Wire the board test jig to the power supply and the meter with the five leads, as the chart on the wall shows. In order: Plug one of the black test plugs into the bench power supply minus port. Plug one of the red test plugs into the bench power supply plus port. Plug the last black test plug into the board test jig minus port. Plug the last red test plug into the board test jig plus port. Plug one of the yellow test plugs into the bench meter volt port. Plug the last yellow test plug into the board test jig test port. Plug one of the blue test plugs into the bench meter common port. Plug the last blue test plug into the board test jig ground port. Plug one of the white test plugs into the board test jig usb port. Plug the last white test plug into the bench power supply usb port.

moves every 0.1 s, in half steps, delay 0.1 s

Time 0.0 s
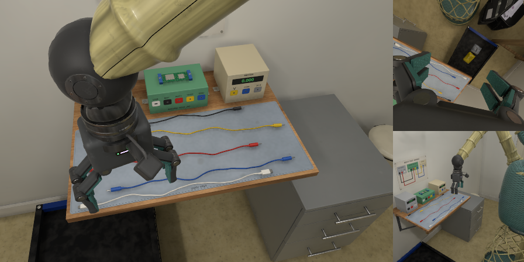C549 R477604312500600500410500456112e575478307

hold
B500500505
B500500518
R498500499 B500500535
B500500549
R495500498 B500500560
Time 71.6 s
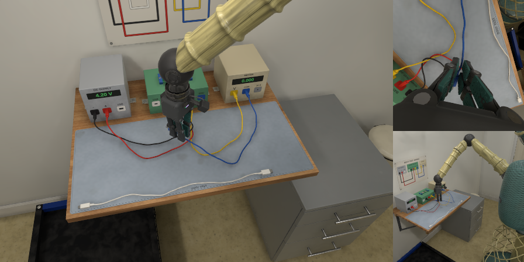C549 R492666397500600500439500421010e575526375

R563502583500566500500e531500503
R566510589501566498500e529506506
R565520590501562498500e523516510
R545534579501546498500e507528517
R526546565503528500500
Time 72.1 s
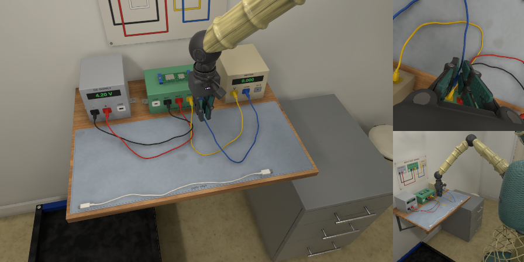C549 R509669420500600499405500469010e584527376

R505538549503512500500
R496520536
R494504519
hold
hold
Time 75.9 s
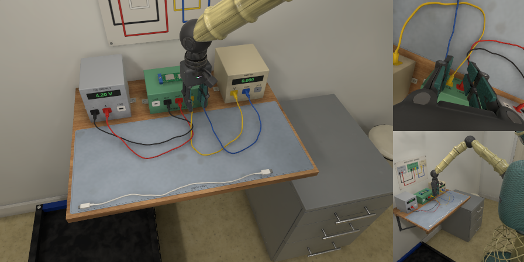C549 R500665423500600501409500459034e580530377

R419492407498452499500e455494490
R419494407499452502500
R419502407499452502500
R418504408499452502500e441504489
R419506407499452502500e441510489
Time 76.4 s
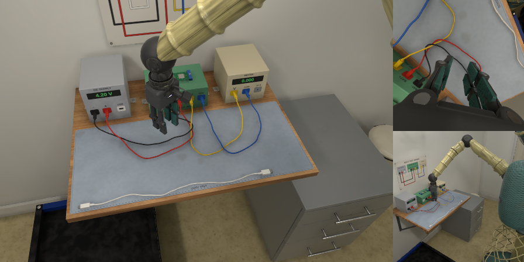C549 R478663399500600501436500423034e565527373

R419508407499452502500e437514488
R421510408500452500500e434516485
R419512407500452500500e429520484
R419516407499452502500
R420516409499452502500
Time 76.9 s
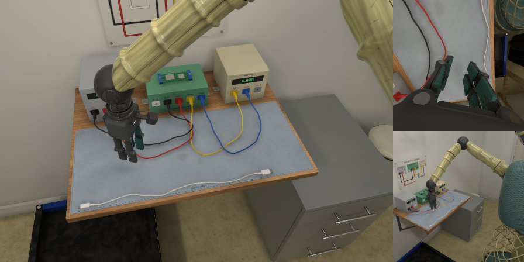C549 R455666374501600501476501403034e547531369

R424516413499454502500e429526478
R429516417500458500500e436528479
R443512432500466500500
R458510453499476502500
R477504475499486502500
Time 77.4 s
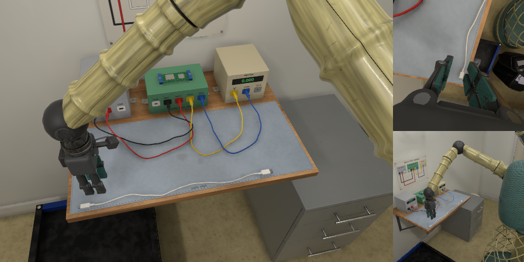C549 R436670352501600500517500401034e528537363

R494502489
hold
hold
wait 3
R502500501
hold
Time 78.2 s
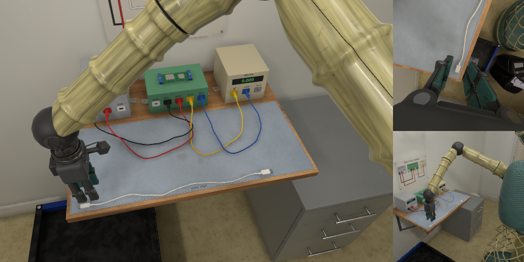C549 R433671348500600500523500403034e526538362

R500500500
hold
hold
R501518496
R502540494
R502560494e480536504
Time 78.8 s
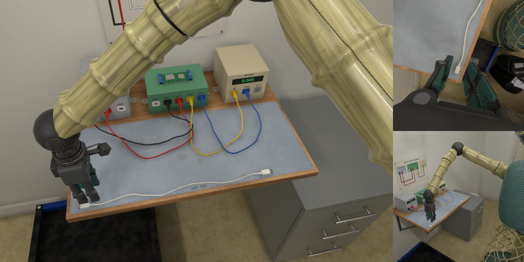C549 R433673348500600500523500403034e525539362

R501566493e480538504
R502554494e483530501
R500534497
R500514500
hold
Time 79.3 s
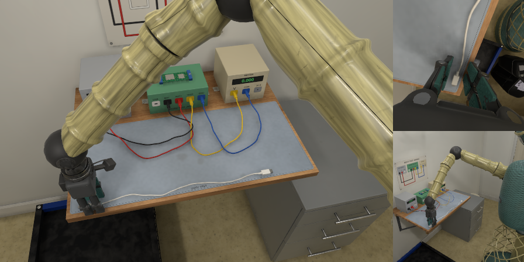C549 R434686347500600500522500403034e520547362

hold
R500506500500498500465
hold
R500506497
hold
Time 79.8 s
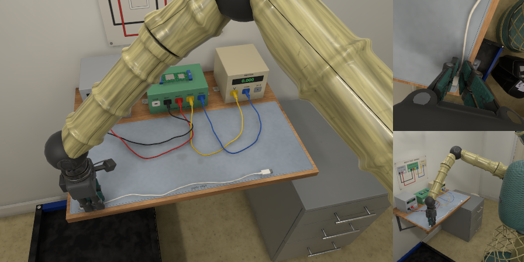C549 R434686347500600501523501403012e520547362

R500506500498500499500
hold
R499496502500502500500
R499480502500504500500
R505456510500514500500
R516436527500530500500e537458506
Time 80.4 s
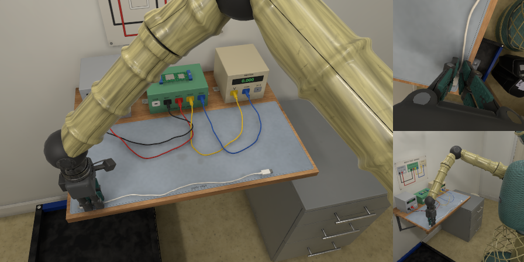C549 R433685347500600500521500402012e521545362

R529436549498546499500
R541454569498558499500
R544466580500564500500
R546468585500566500500e549470513
R549470587501564498500e549478516
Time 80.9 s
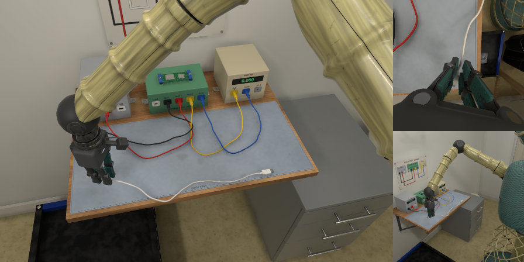C549 R442671362499600500477500403012e532534363

R552476593501564498500
R552484595500564500500
R554488600500562500500
R556496601501558498500e538500517
R557504602501554498500e537510521
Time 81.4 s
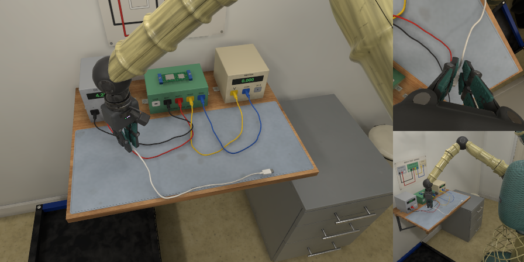C549 R456665387499600500426499433012e545529367

R556514601500550500500e530516521
R553518598500546500500e527520521
R540526588501538498500e516530522
R525542572501526498500
R507544556501514498500
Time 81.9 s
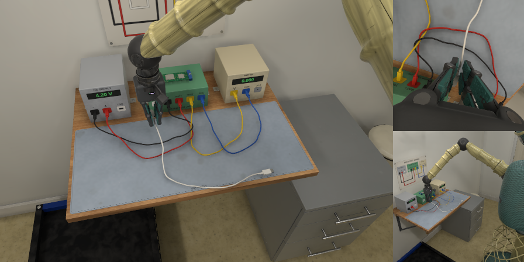C549 R470669413500600499404500472012e553534374

R496528541
R493510526502500501500
hold
hold
hold
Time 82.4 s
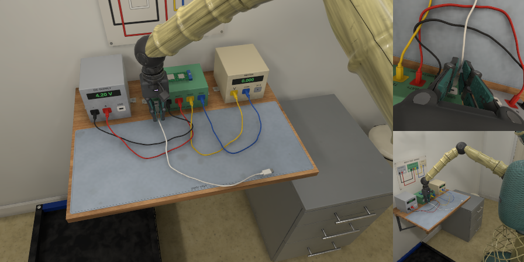C549 R471676424500600499402500478012e552542377

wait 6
R498498499
hold
hold
R498500499
hold
hold
R500498503499500504500
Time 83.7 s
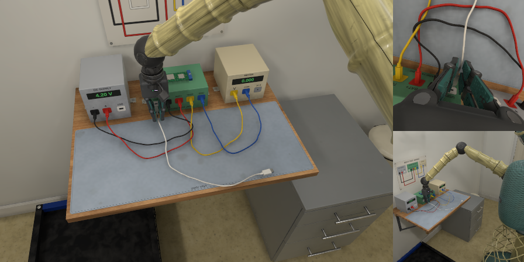C549 R470676423500600500403500478012e551542376

R502496507499500510500
R502498510
R499498510
R495500509
R496500507500500500500
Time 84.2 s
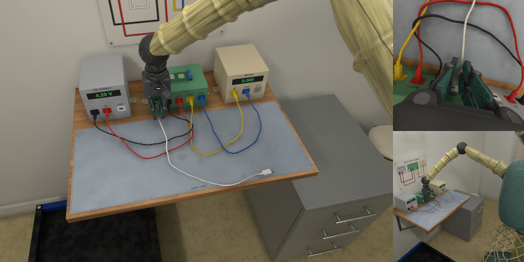C549 R471676425495600499403495478012e554543378

R497500513
R497500519
R496500523
hold
R497500516
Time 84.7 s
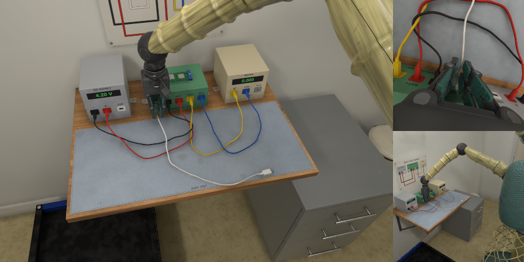C549 R470676427496600497403495477013e554546379

R499498510
R499498507
hold
hold
R502498504
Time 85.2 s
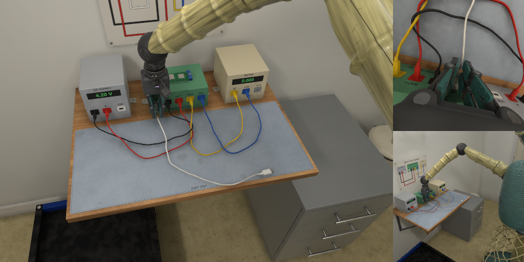C549 R470676427496600498403495477012e554545379

R501498498
R504498490
R506496484
R503496487
hold
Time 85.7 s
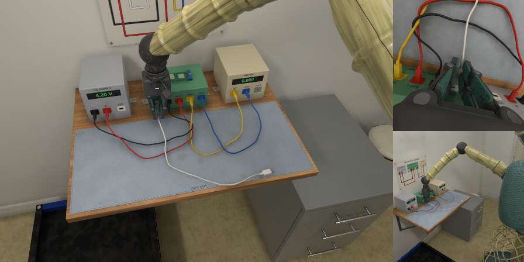C549 R471676425495600499403495478012e554543378

hold
hold
hold
hold
R499500502
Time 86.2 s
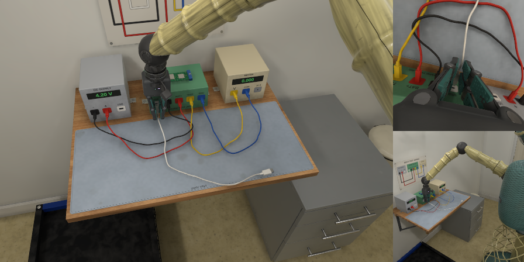C549 R471676425495600499403495478012e554543378

R498502506
R499502507
R499500507
R498500506
R498500509e505512507
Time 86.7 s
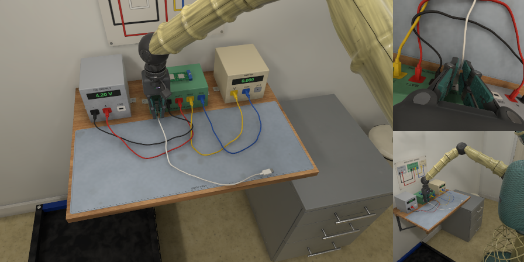C549 R470676427495600499403495478012e554544378

R495500515e505514507
R496500520e502512504
R494500519e497510503
R494500519e499504502
R497500513e500498500
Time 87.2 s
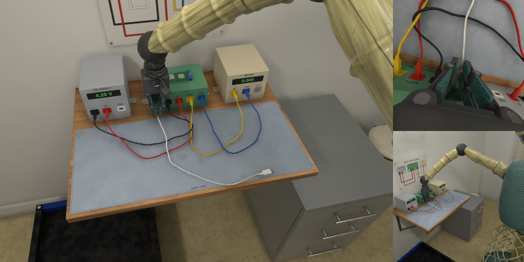C549 R470676428496600498403496478012e554547379

R499500504e501496498
Re501496498
hold
R497498503
hold
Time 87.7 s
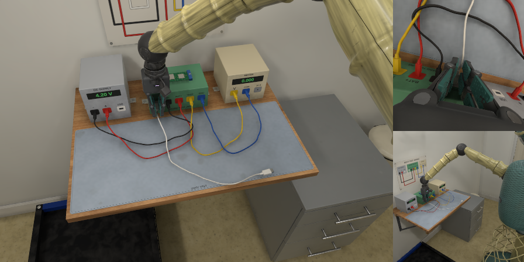C549 R470676429496600499403495477012e554546379

R497498503502500501522
hold
R499500502
hold
R501496498
R502480494
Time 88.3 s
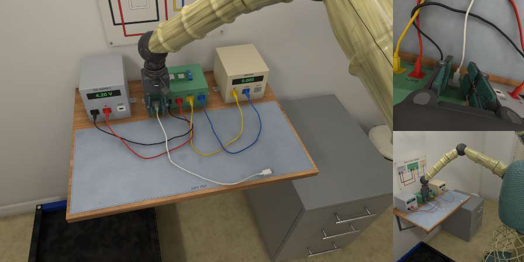C549 R470676429495600499403495477034e554546379

R506464490500502500500
R524448476500510500500
R548446460498522499500
R571458445500536497500e545420473
R590478435500546497500
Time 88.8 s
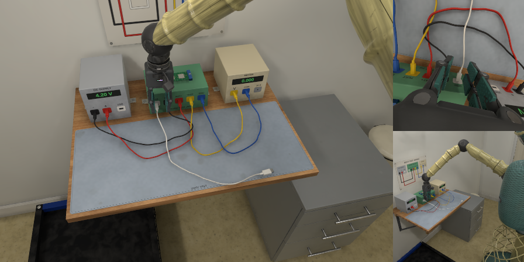C549 R475667424495600499401495485034e560535376

R599490432500550497500
R599492432498552496500e530424460
R599496432498552496500
R601500432497552497500
R601504432497552497500
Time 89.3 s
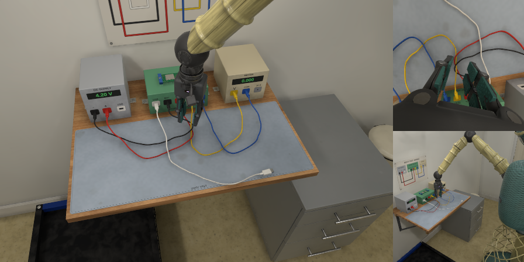C549 R500663407496600501405496530034e569514366

R599508432498550496500e501450456
R599512432498552496500
R599514432497552497500
R599516432497550497500
R597518433498550496500
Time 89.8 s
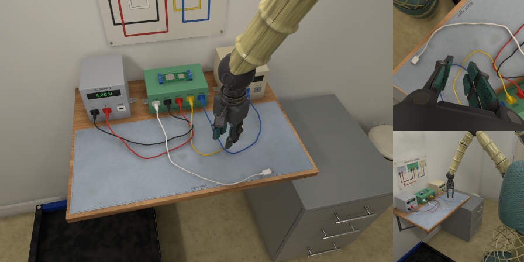C549 R527666388498600501430498571034e570500354

R588516438498548496500
R577516445498542499500e501490490
R559512459498530499500
R539508473498518499500
R517504486498510499500
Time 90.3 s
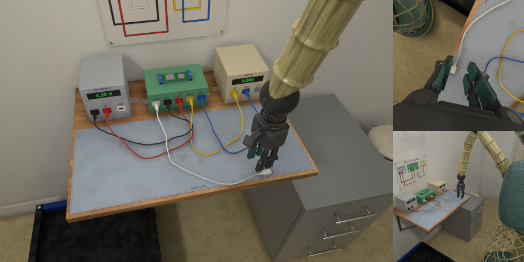C549 R549670373499600500463499593034e568496349

hold
hold
hold
hold
R497518503
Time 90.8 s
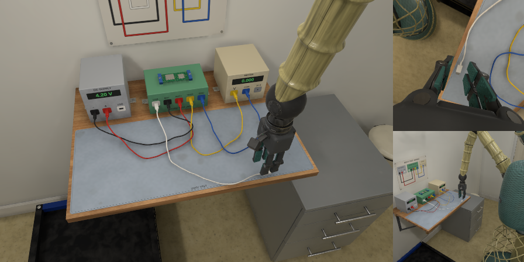C549 R551671371499600500467500595034e568496349

R495538509501498498500
R494560510
R492566509
R495554506
R499534502
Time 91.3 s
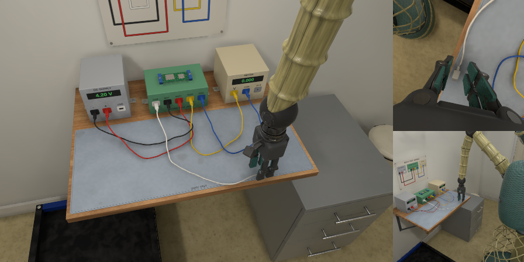C549 R550682373500600500466500594034e560506356

R501514498
R500504497
hold
hold
R500504500498500499466
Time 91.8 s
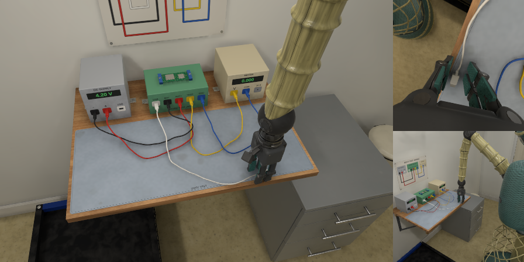C549 R550686374500600501467499594034e558509359

hold
R500504497
hold
hold
hold
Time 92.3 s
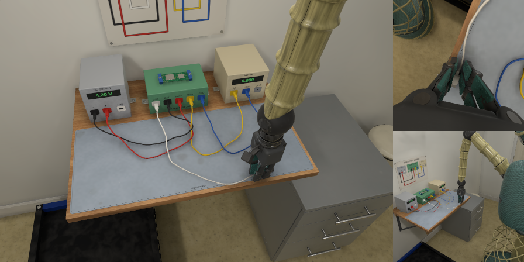C549 R550686374500600500467500594015e557509359

R500494500500498500500
R500476500500496500500
R486454504500488500500
R462438510500474500500
R436442519498462499500e519464474
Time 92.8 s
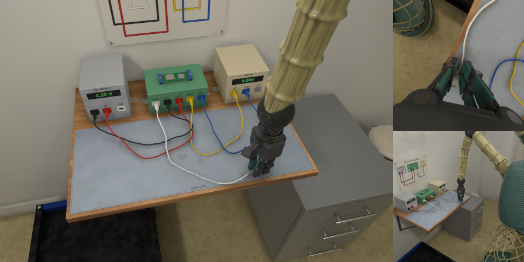C549 R548680374500600500460500592015e560505356

R410458528498454499500e511486491
R395472536500450500500e502502504
R391476538500450500500e501512511
R389474534499450502500
R389476534499450502500
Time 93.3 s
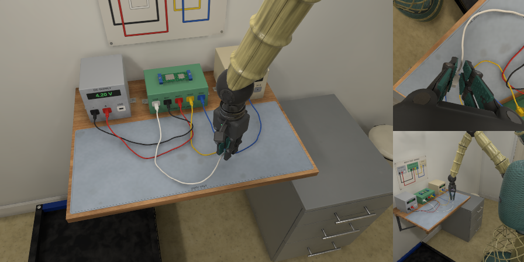C549 R522670383501600500425501566015e562502353

R386480537500452503500
R386488537500454503500e485538529
R388492535502456501500e480546533
R389494536502460501500e471550530
R386498537500462503500
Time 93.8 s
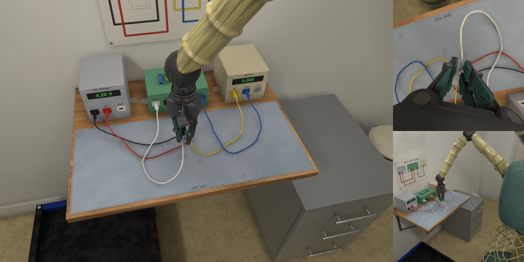C549 R492665393501600500404501528015e558511360

R388504535499464502500
R388508535502464501500
R385510535502466501500e445568518
R386512534500468503500
R392516536500470503500
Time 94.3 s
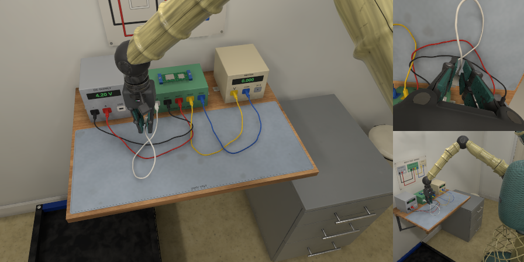C549 R461667403501600500400501495015e545528367

R406526538502474501500
R430544538502482501500
R459546538502490501500
R481530537e488550514
R492512528e499528510
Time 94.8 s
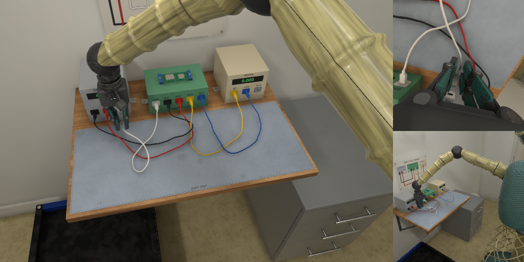C549 R443675413502600499403502477015e531548369

R498502511e500508503
R500500500502500501500
hold
hold
hold
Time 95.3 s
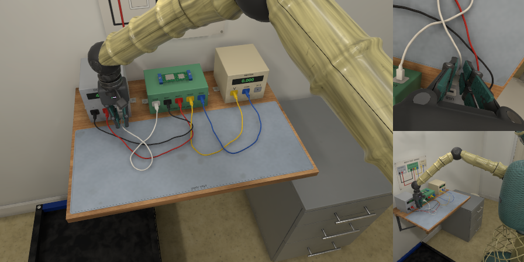C549 R442676416501600500403501477015e531551370

hold
R498498499
hold
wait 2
R499498504
R498496509
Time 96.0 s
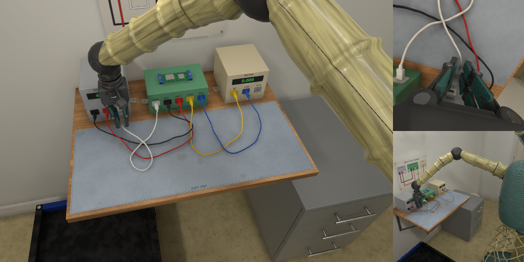C549 R442676416501600500403501477015e531551370

R498496511
R498498511
R498500511
R495500512
R496500517
